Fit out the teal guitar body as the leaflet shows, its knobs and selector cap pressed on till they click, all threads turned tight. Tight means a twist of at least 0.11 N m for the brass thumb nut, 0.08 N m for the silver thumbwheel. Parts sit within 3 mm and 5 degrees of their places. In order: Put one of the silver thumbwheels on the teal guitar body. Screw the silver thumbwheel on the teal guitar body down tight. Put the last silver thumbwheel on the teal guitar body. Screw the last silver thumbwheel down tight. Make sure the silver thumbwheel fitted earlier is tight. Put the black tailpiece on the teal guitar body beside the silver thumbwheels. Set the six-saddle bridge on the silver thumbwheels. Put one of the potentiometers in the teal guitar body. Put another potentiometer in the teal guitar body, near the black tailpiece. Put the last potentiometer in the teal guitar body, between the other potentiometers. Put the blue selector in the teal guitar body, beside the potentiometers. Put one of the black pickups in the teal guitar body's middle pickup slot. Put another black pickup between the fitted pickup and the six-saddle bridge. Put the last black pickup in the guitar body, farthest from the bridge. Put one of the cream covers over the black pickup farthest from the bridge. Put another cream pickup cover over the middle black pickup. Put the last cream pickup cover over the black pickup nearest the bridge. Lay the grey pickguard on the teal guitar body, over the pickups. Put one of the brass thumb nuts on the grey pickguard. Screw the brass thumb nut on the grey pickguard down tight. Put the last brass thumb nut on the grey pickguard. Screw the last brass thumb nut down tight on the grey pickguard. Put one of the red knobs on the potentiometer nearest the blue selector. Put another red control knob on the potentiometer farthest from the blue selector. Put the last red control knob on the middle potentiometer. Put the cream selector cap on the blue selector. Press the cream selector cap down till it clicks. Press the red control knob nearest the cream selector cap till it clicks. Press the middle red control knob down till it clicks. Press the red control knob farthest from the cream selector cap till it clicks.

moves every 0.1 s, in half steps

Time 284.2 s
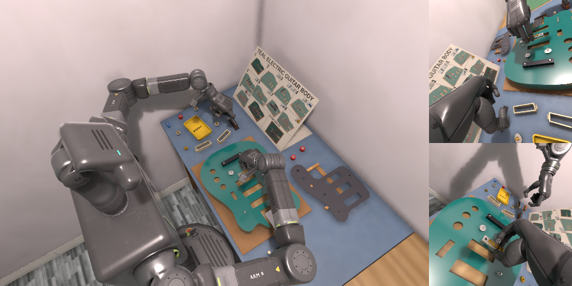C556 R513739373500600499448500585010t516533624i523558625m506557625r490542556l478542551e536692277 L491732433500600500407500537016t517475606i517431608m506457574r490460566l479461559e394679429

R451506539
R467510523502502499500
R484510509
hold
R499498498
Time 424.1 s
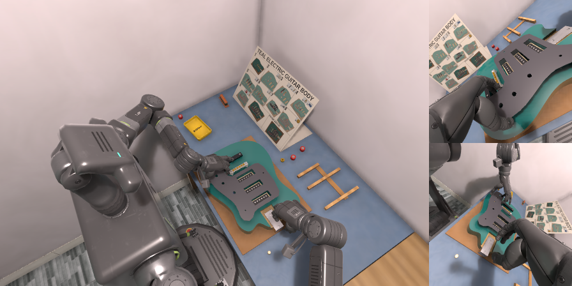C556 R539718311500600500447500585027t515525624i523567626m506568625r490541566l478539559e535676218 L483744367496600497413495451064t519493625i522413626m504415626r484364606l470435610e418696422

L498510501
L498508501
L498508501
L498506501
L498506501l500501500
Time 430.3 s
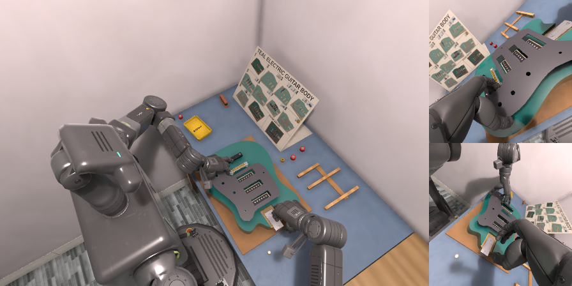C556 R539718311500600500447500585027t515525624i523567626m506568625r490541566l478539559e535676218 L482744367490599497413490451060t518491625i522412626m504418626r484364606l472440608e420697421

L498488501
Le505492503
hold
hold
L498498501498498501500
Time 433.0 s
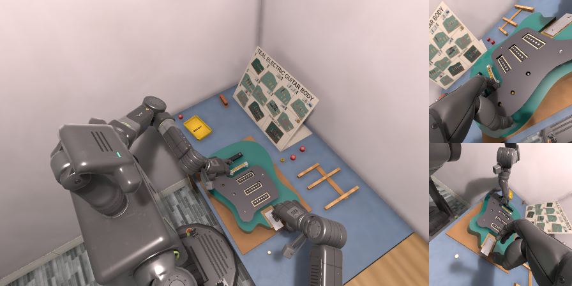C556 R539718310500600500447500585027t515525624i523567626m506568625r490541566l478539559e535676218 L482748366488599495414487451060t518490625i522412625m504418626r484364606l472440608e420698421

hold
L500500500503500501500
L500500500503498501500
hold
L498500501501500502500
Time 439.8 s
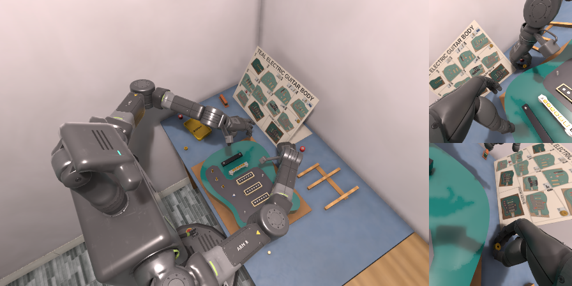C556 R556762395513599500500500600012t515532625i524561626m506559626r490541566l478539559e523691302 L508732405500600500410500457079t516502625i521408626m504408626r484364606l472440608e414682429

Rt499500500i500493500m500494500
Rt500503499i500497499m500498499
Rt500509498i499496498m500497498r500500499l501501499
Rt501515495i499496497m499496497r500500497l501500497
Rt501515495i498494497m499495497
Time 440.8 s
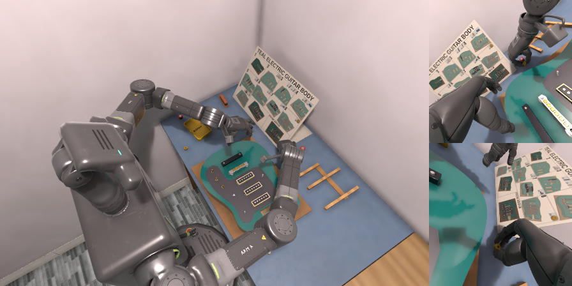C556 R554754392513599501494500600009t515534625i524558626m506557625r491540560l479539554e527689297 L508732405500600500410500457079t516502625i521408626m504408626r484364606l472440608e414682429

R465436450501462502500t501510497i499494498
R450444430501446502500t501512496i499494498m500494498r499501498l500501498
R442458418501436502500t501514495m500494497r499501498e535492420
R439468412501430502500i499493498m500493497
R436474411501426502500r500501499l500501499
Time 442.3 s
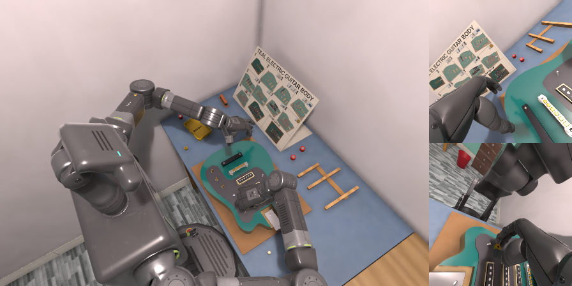C556 R511741332496599513402498479008t515534624i524558626m506557626r490542556l478541551e540688259 L508732405500600500410500457079t516502625i521408626m504408626r484364606l472440608e414682429

R484512478500482500500t500511497i499494498m500494497r500501499l500501500
R492508488t500509497i499495498m500495497
R496502495499498503500
Rt500510497m500495498
hold
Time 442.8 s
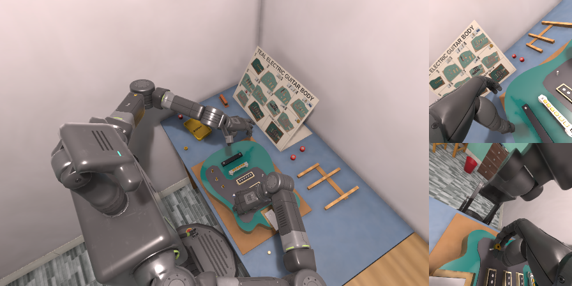C556 R509743330494599512403498474009t515533624i524558625m506557625r490543556l478542551e540690259 L508732405500600500410500457079t516502625i521408626m504408626r484364606l472440608e414682429

hold
hold
hold
R500496500
hold
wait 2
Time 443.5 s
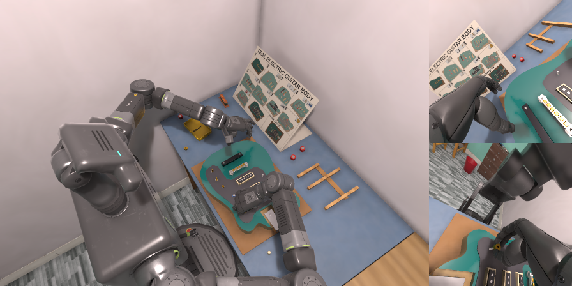C556 R509743331494599512403498474009t515533624i524558625m506557625r490543556l478542551e540689259 L508732405500600500410500457079t516502625i521408626m504408626r484364606l472440608e414682429

R497504499501500497500
R497508499
R499510498
R499508498
R499506498
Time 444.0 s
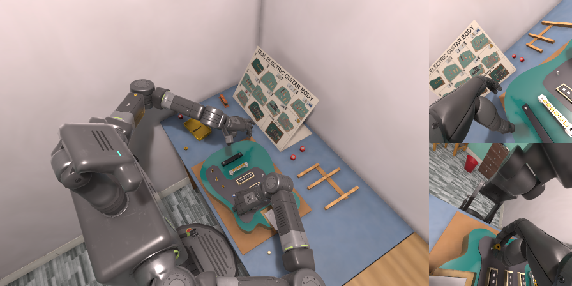C556 R509745331495599512403499474009t515533624i524558625m506557625r490543556l478542551e539690259 L508732405500600500410500457079t516502625i521408626m504408626r484364606l472440608e414682429

R499504498
R499504498
R499504498
hold
hold
hold
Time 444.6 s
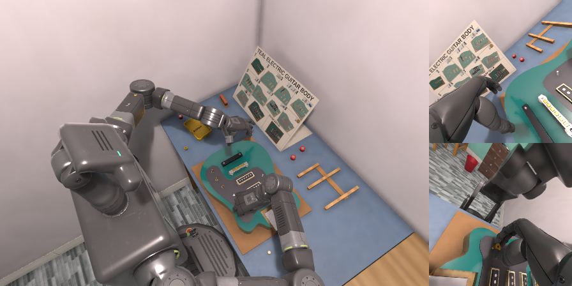C556 R509746331495599512403499474009t515533624i524558625m506557626r490543556l478542551e539691259 L508732405500600500410500457079t516502625i521408626m504408626r484364606l472440608e414682429

R499504498t501513496i499494498m500494497
R499508498
R499510498
R499506498
R499504498
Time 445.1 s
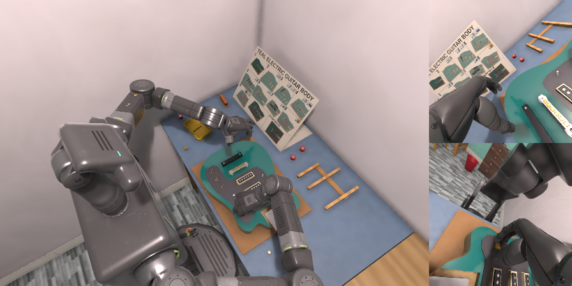C556 R509748331495599512403499474009t515534624i524558625m506557625r490543556l478542551e539692260 L508732405500600500410500457079t516502625i521408626m504408626r484364606l472440608e414682429

R499500498500502500500t501514496i498493498m499493497
R497500499500512500500t501513496
R497500499500524500500t502514496i498492498
R497500499500546500500e501498458
R497500499502568499500t502515495i498492497m500493497
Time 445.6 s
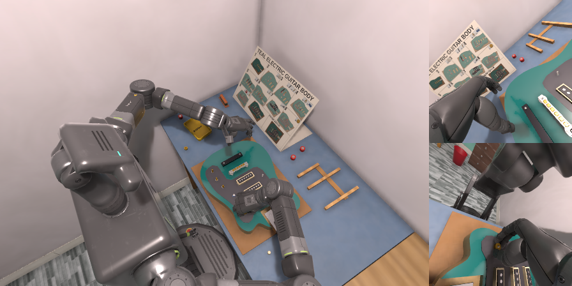C556 R509748331498599513400499493008t516534624i524558626m506557625r490543556l478542551e539692255 L508732405500600500410500457079t516502625i521408626m504408626r484364606l472440608e414682429

R496500499502584499500t501517494i498491496m500492496
R496500499500596500500t501518494i498490496
R496500499500600500500
R496500499502596499500i498491497e476514432
R496500501503596501500e455550443
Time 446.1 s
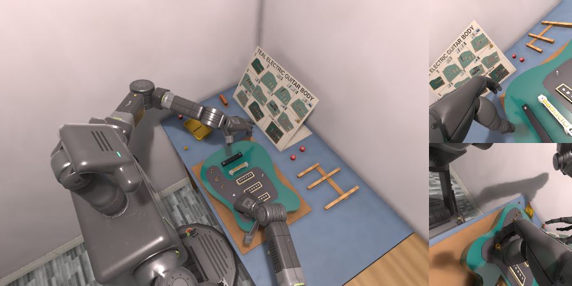C556 R509749331509599510428500570008t515534624i524557625m506556625r490543556l478542551e535694235 L508732405500600500410500457079t516502625i521408626m504408626r484364606l472440608e414682429

R496500501503596501500e442568457
R496500501500598500500
R497500503499600498500
R499500503499602498500
R499500503502602499500
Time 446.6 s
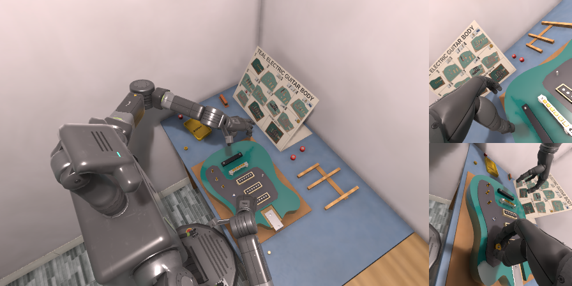C556 R509748331513599499511499599008t514534624i524556625m506557625r490543556l478542551e520712232 L508732405500600500410500457079t516502625i521408626m504408626r484364606l472440608e414682429

R499500504502602499500
R501500504499602498500
R501500502497588499500t504519493
R501500502497570499500
R500500500497540499500
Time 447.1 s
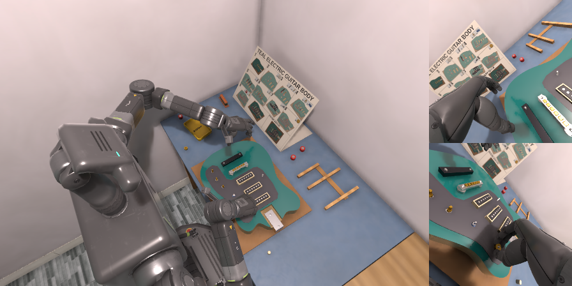C556 R509748331509599491577499564008t514534624i524556625m506557625r490543556l478542551e503729249 L507732405500600500410500457079t516502625i521408626m504408626r484364606l472440608e414682429

R500500500500516500500
hold
hold
Rt504516495i498494498m500493497
R500500500498498501500t502507498i499497499m500497499
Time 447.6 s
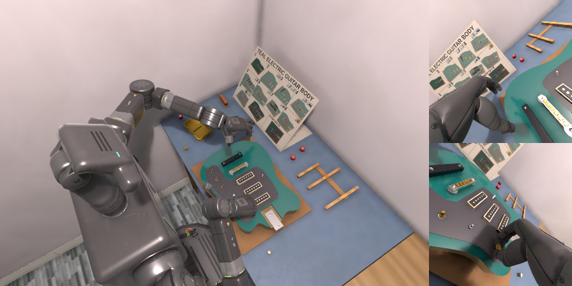C556 R509748331508599491584498554008t514534624i524556625m506557625r490543556l478542551e501730251 L507732405500600500410500457079t516502625i521408626m504408626r484364606l472440608e414682429

Rt500499500i500501500m500501500
R500500500498496501500
R498500501499492498500t500499500i500502500m500502500
R497500499500484500500t500498500i500502500m500502500
R499500498501468502500t500496500i500505500m500505500r500500501
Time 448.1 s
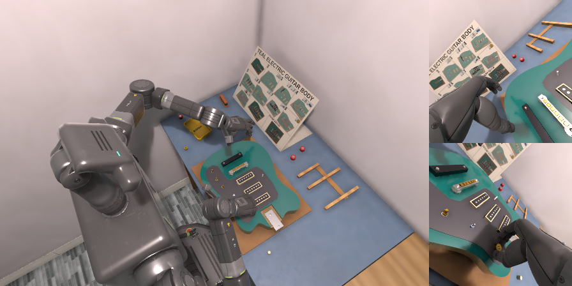C556 R509749331509599490581499559013t514531624i524559625m506560626r490543556l478542551e502729249 L507732405500600500410500457079t516502625i521408626m504408626r484364606l472440608e414682429

R501500496501450504500t501495500i500507500m500507500r500499502l500499501e541470449
R501498496504424507500t501498500r500498506l501498505
R502498493506402513500m500503500r500499504l500498504
R502500493505396517500r500499506l501499506
R505498494503398516500m500499500r500499505
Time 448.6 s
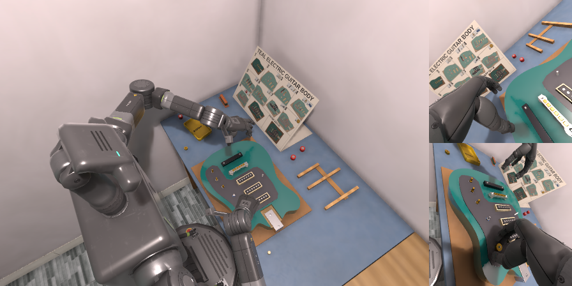C556 R509749331506600497530501595023t515528624i524565625m506566626r490541561l478540555e518715232 L507732405500600500410500457079t516502625i521408626m504408626r484364606l472440608e414682429

R504498499502400512500r500499505l501499504
R503496501502398506500r500500502l500500502
R503496501501396502500r500500501
R500496500501392502500
R500498500501390502500
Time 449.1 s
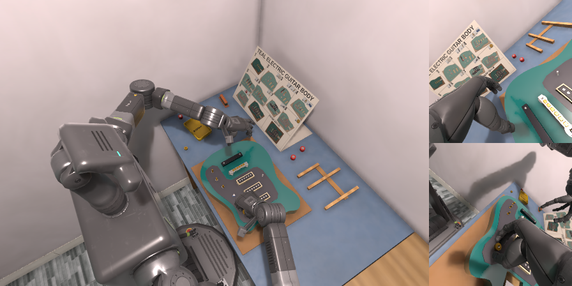C556 R509749331501600500433501574023t515528624i524566625m506565626r490540566l478539559e532700238 L508732405500600500410500457079t516502625i521408626m504408626r484364606l472440608e414682429

R498498501501390502500
R498498501500390500500
R497496499500392500500
R497498499500392500500
R499498498499390498500
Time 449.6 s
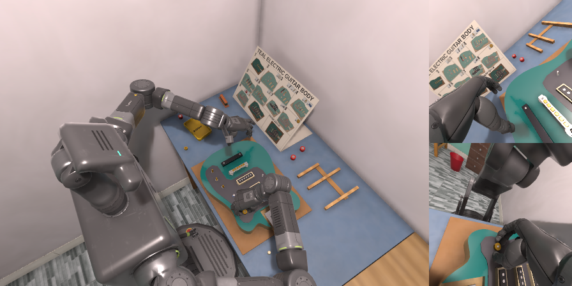C556 R509749331500600501400500493023t515528624i524566625m506565626r490540566l478539559e536697263 L508732405500600500410500457079t516502625i521408626m504408626r484364606l472440608e414682429

R497498499499390498500e506454597
R497498499499392498500e515420594
R501498497499408498500e513414580
R501498496498430501500e502440558
R501498496500458500500
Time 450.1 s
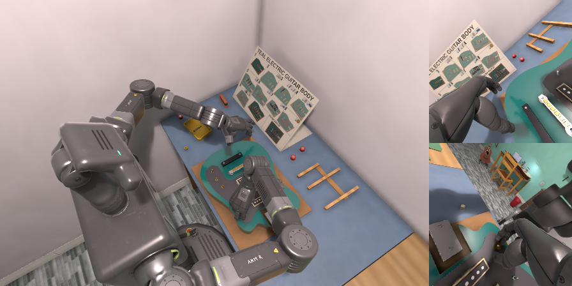C556 R509749331500600500451500413023t515528624i524566625m506565626r490540566l478539559e538681284 L507732405500600500410500457079t516502625i521408626m504408626r484364606l472440608e414682429

R499498496500482500500
hold
hold
Rt500502500i500499500m500498500
R499498498500502500500t500505500i500495500m500495500
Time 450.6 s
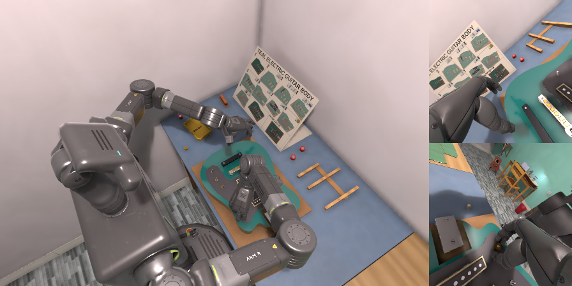C556 R509749331500600500458500409021t515529624i524565625m506564626r490540566l478539559e537680286 L508732405500600500410500457079t516502625i521408626m504408626r484364606l472440608e414682429

R499498498500504500500t500505500m500494500
R499498498500506500500t500505500i500495500m500494500
R499498498502510499500t500505500i500494500m500494500
R499498498502518499500t500503500i500499500m500499500
R501500497500534500500t501506498i499496499m500497498
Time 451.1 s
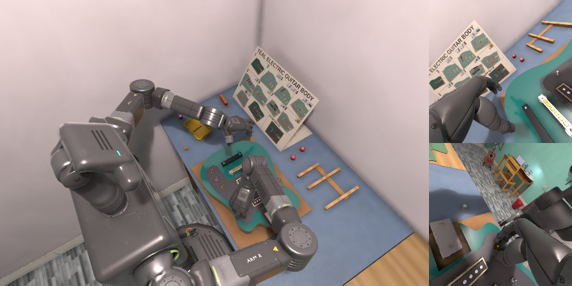C556 R509749331500600500448500415012t515533625i525560626m506559626r490540566l478539559e538681284 L508732405500600500410500457079t516502625i521408626m504408626r484364606l472440608e414682429

R501500497500552500500t502512495i498494497m500494496r500500497l500500498e509506470
R499500498500576500500t503517493i498491496m500491495l501500497
R499498496500598500500t503516494
R501498496500606500500i498490497m499493497r500500497l501501498e516512411
R501498496502608499500m499495498r500500497l501500498
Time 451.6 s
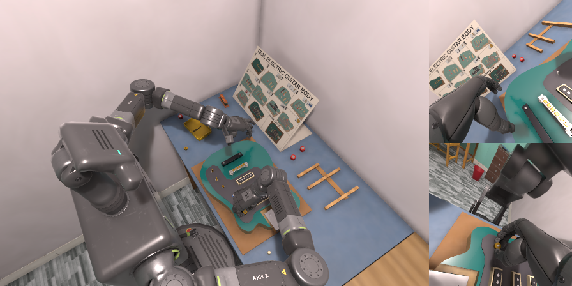C556 R509749331500600499405500469008t514535623i524560625m506556624r490540562l479540556e541684269 L508732405500600500410500457079t516502625i521408626m504408626r484364606l472440608e414682429

R499496496502610499500l500500498
R499498496503610501500r500500497l500500498e503502398
R497498497503608501500
R497498497500608500500t504516495r500501497l500501498
R495498497500602500500e482514424
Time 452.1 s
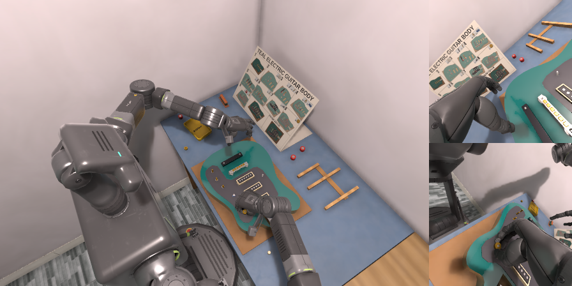C556 R510749331500600499430501571007t513535624i524559625m506555624r491540558l479540553e541684244 L508732405500600500410500457079t516502625i521408626m504408626r484364606l472440608e414682429

R495498497503598501500e464548427
R493498498502594499500t505516495m500496499r499501499l500501498e445582438
R494498500502598499500e427604454
R496498499501602497500e423602476
R496498499499606498500t506517494r500501499
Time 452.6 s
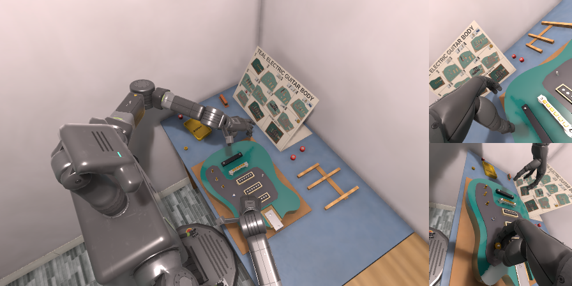C556 R510749330499600500512500599007t513535624i524559626m506555625r490542557l478542551e527704230 L508732404500600500410500457079t516502625i521408626m504408626r484364606l472440608e414682429

R496500501499610498500
R496500501501610497500
R496498501501610497500
R497498503499612498500
R497498503497600499500e434556595
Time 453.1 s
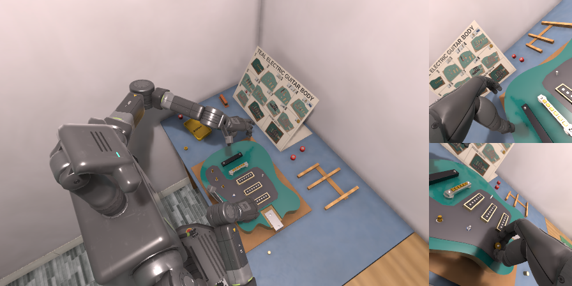C556 R509749330499600501590500543007t514535624i524559625m506555624r490542556l478542551e507725244 L507732404500600500410500457079t516502625i521408626m504408626r484364606l472440608e414682429

R497498503499578498500e439540578
R499498503499550498500e439532551
R501498502500522500500
hold
hold
Rt504513496i498492497m500498499r500501500
